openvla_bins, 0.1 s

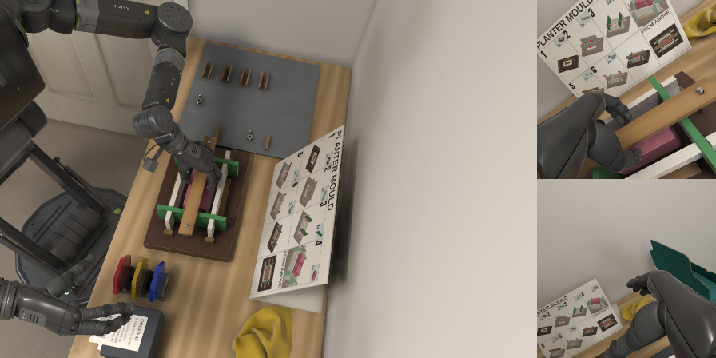R -277 182 748, 60 -25 76, 68 66 -32, 96, tips 15 -12 123, 21 106 124, 4 106 125, -13 107 122, -28 104 102. L -187 7 1162, -11 55 83, -98 -18 -1, 47, tips 15 -16 125, 24 -78 125, 6 -78 125, -10 -39 64, -22 -40 58. Base. Camera 1151, 10 -48 -87

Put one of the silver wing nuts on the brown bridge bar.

128 128 128 128 128 128 255 128 128 128 128 128 128 128 128 128 128 128 128 128 128 128 129 124 122 128 128 128 126 128 128 128 128 128 128 128 128 128 128 128 128 128 128 128 128 128 128
